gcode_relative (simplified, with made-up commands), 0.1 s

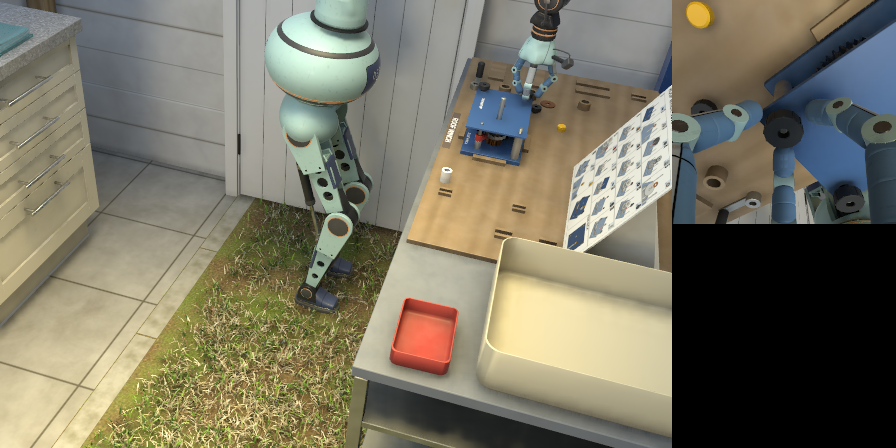R 523 -145 950, -1 0 -100, -92 -39 1, 37, tips 0 -27 146, 23 13 147, -23 13 147. Base. Camera 460 -1946 1755, -18 79 -59, 96 27 8

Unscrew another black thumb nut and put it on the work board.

G91 G1 X0.0 Y0.0 Z0.0 A0.0 B0.4 C-10.3 S37.5
